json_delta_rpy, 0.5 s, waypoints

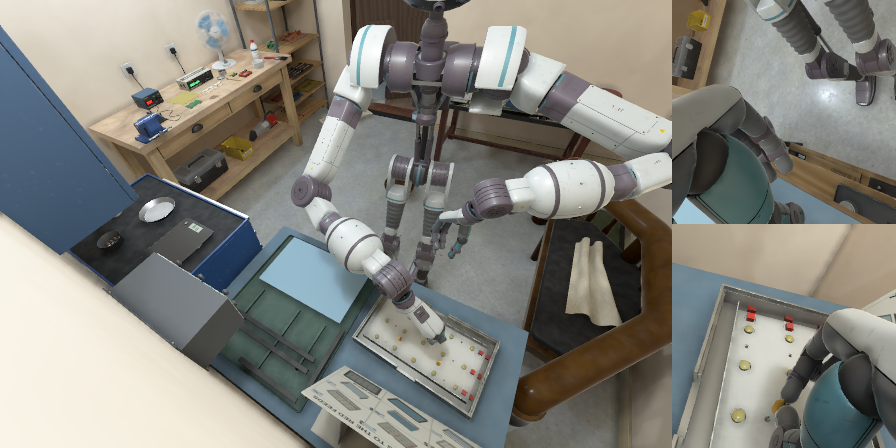R 618 172 46, -14 6 -99, 54 84 -2, 0, tips 24 45 133, 27 70 135, 9 55 86. L 384 172 174, 43 -5 -90, 66 69 28, 33, tips 21 -32 153, 30 -85 155, 6 -85 154. Base. Camera 1038 142 992, -59 -33 -74, -38 92 -10

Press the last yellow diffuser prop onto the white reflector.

{"right": {"position": {"x": -0.8, "y": -0.3, "z": -26.6}, "rotation": {"roll": 0.0, "pitch": 0.0, "yaw": -0.1}, "thumb": {"thumb_x": 0.0, "thumb_y": -0.4, "thumb_z": 0.0}, "index": {"index_x": -0.9, "index_y": -0.6, "index_z": -0.1}, "middle": {"middle_x": 0.0, "middle_y": 0.0, "middle_z": 0.1}}, "left": {"position": {"x": -0.3, "y": -0.3, "z": 0.3}, "grip": 0.27, "thumb": {"thumb_x": 0.1, "thumb_y": 0.0, "thumb_z": 0.0}, "index": {"index_x": 0.0, "index_y": 0.5, "index_z": 0.0}, "middle": {"middle_x": 0.0, "middle_y": 0.5, "middle_z": 0.0}}, "base": {"forward": 0.4, "left": -0.3, "turn_left": 0.0}}
